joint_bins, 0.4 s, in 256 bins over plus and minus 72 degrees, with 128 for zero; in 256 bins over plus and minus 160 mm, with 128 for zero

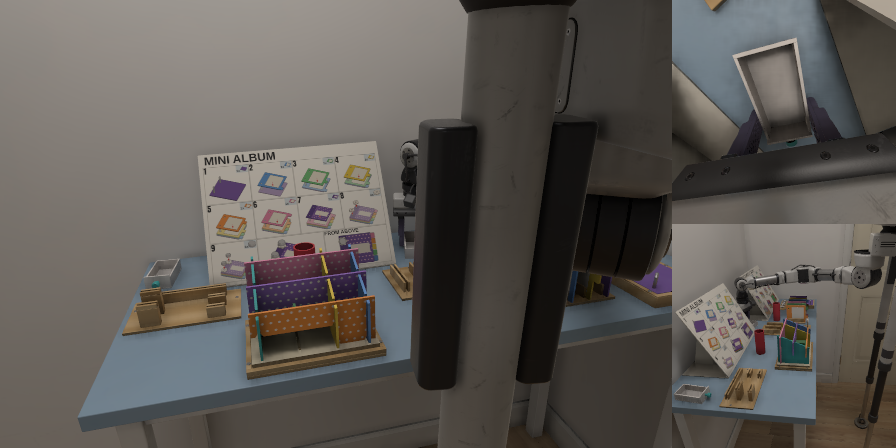R joints 33 84 -91 69 -95 86 -134, 873 20 17, 1 1 -100, 17 99 1, 54. Torso joints 620. Base. Camera -127 257 443, 94 -4 -34, -6 -100 -5

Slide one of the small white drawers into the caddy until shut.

130 130 129 132 129 129 130 119 128 128 128 128
